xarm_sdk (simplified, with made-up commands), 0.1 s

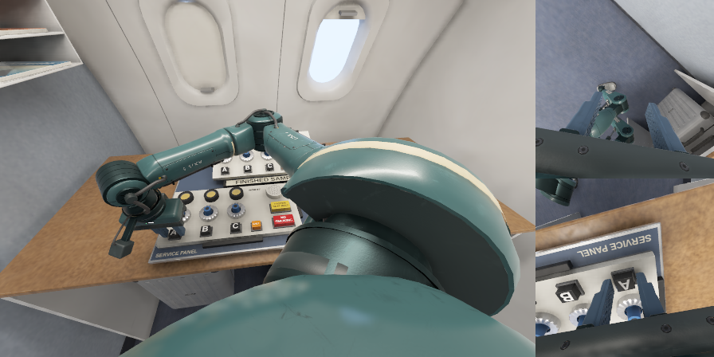R 420 -146 65, 11 -13 -98, 76 65 0, 32. L 239 438 196, 0 0 -100, 92 -40 0, 60. Base. Head -57 42. Camera 76 -70 475, 41 -62 -67, -83 -55 0
right.set_servo_cartesian([419.9, -145.7, 64.8, -180.0, 10.0, 130.2])
right.set_gripper_position(245)
left.set_servo_cartesian([238.9, 438.3, 196.4, -179.8, -0.1, 66.3])
left.set_gripper_position(462)
base.move(0.0, 0.0, 0.0)
head.move(-56.5, 41.8)

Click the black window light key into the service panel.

right.set_servo_cartesian([418.8, -147.6, 79.8, -180.0, 10.0, 130.2])
right.set_gripper_position(462)
left.set_servo_cartesian([238.8, 438.3, 196.3, -179.8, -0.1, 66.4])
base.move(-0.1, 0.0, 0.0)
